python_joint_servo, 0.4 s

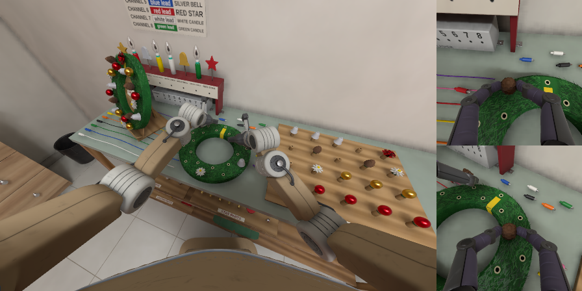R joints 25 -1 -34 98 19 -76 93, 537 -89 70, 69 16 -71, 23 -97 0, 22, tips 0 -20 145, 0 19 146. L joints 46 -10 -29 58 2 -59 108, 647 50 68, 69 -16 -70, -22 -98 0, 22, tips 0 19 145, 0 -20 146. Torso joints 476. Base. Head 0 50. Camera 101 0 541, 64 0 -77, 0 -100 0
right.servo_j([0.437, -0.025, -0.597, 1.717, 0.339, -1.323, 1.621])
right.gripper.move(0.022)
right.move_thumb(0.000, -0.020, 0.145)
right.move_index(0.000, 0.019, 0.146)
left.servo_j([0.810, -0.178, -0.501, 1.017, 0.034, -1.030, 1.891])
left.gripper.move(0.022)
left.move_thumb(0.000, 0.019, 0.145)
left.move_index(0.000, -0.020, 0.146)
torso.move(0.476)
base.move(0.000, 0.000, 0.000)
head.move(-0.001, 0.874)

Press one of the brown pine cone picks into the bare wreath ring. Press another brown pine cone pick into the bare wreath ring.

right.servo_j([0.413, -0.029, -0.589, 1.695, 0.332, -1.281, 1.617])
right.gripper.move(0.007)
right.move_thumb(0.000, 0.013, 0.128)
right.move_index(0.000, -0.027, 0.116)
left.servo_j([0.803, -0.180, -0.508, 0.984, 0.043, -0.990, 1.890])
left.gripper.move(0.007)
left.move_thumb(0.000, -0.013, 0.128)
left.move_index(0.000, 0.027, 0.115)
